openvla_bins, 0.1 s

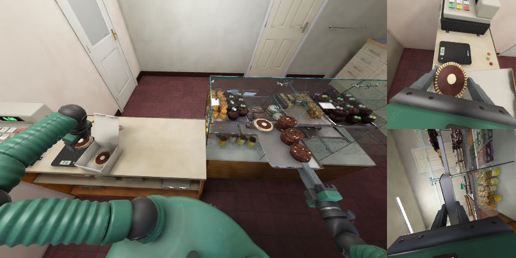R 487 171 573, 4 -70 71, 0 71 70, 25. L -568 59 649, -54 42 73, 22 -77 60, 89. Base. Head 25 52. Camera 1712, 0 -62 -79

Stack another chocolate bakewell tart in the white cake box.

128 128 128 128 128 128 0 129 138 141 128 128 128 206 128 128 128 128 128
